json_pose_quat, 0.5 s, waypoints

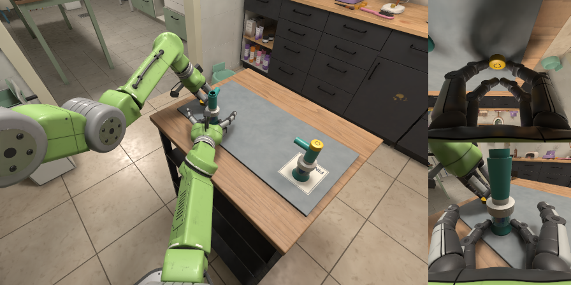R 557 296 46, 72 67 -21, 68 -73 -1, 126, tips 18 -78 145, 18 74 147, -18 29 150, -18 -24 150. L 625 414 33, 50 -2 -87, 4 100 0, 27, tips 19 17 146, 18 -26 146, -18 -8 147, -18 8 147. Base. Camera 211 -125 528, 43 51 -75, 76 -65 0
{"right": {"position": [0.557, 0.296, 0.046], "rotation": [0.232, -0.725, -0.282, -0.585], "gripper": 0.126, "thumb": [0.018, -0.078, 0.145], "index": [0.018, 0.074, 0.147], "middle": [-0.018, 0.029, 0.150], "ring": [-0.018, -0.024, 0.150]}, "left": {"position": [0.625, 0.414, 0.033], "rotation": [0.257, 0.019, 0.966, -0.005], "gripper": 0.027, "thumb": [0.019, 0.017, 0.146], "index": [0.018, -0.026, 0.146], "middle": [-0.018, -0.008, 0.147], "ring": [-0.018, 0.008, 0.147]}, "base": [0.000, 0.000, 0.000]}

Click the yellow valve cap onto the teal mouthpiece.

{"right": {"position": [0.557, 0.297, 0.045], "rotation": [0.232, -0.725, -0.282, -0.584], "index": [0.018, 0.074, 0.146], "middle": [-0.018, 0.024, 0.150], "ring": [-0.018, -0.020, 0.149]}, "left": {"position": [0.625, 0.414, 0.048], "rotation": [0.256, 0.016, 0.966, -0.005], "gripper": 0.009, "thumb": [0.019, 0.008, 0.143], "index": [0.018, -0.011, 0.142], "middle": [-0.018, 0.005, 0.140], "ring": [-0.018, -0.005, 0.141]}}
